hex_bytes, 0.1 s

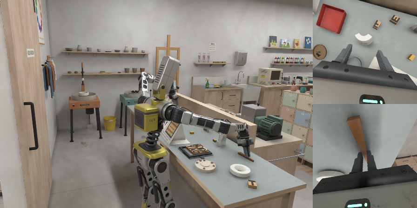R 688 717 1457, 15 93 -35, 92 0 39, 13. L 205 490 2162, 29 86 43, 49 25 -84, 70. Base. Camera 745, 1 23 97, 100 -2 0

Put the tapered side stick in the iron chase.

800800800800800800FFF8008008008008008005C2800800800
